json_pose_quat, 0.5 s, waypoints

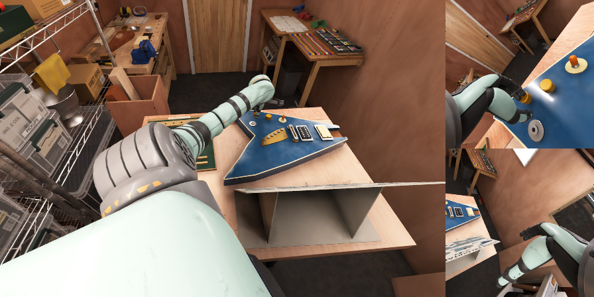R 339 38 574, 0 0 -100, 100 0 0, 81, tips 13 -10 103, 18 89 104, 3 90 105. L 494 577 75, -1 0 -100, -57 -82 1, 30, tips 12 -18 104, 20 -60 106, 6 -61 105. Base. Head 60 49. Camera 32 70 605, 32 57 -75, 87 -50 0
{"right": {"position": [0.339, 0.038, 0.574], "rotation": [0.000, -0.706, -0.708, 0.001], "gripper": 0.081, "thumb": [0.013, -0.010, 0.103], "index": [0.018, 0.089, 0.104], "middle": [0.003, 0.090, 0.105]}, "left": {"position": [0.494, 0.577, 0.075], "rotation": [0.002, 0.954, -0.299, -0.002], "gripper": 0.030, "thumb": [0.012, -0.018, 0.104], "index": [0.020, -0.060, 0.106], "middle": [0.006, -0.061, 0.105]}, "base": [0.000, 0.000, 0.000], "head": [1.052, 0.850]}

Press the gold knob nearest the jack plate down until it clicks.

{"right": {"position": [0.339, 0.037, 0.574]}, "left": {"position": [0.494, 0.577, 0.063], "rotation": [0.003, 0.954, -0.299, -0.003], "gripper": 0.031, "middle": [0.005, -0.061, 0.105]}, "head": [1.049, 0.849]}
